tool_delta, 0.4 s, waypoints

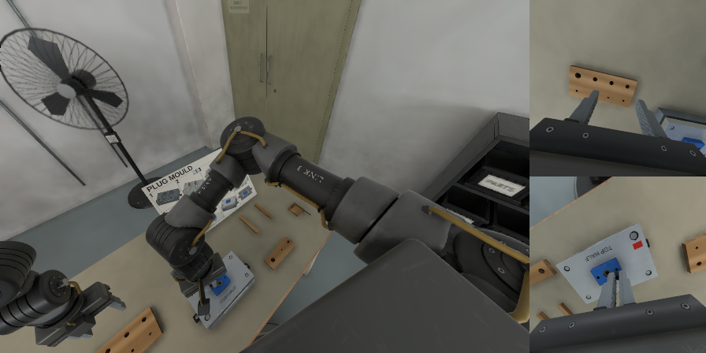R -162 604 160, 0 100 0, -83 0 -56, 7. L -416 585 76, 0 100 0, 69 0 73, 65. Base. Camera 732, 0 69 72, 100 0 0

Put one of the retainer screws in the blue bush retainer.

R501498502500500500493 L500500500500500500500 B500500500
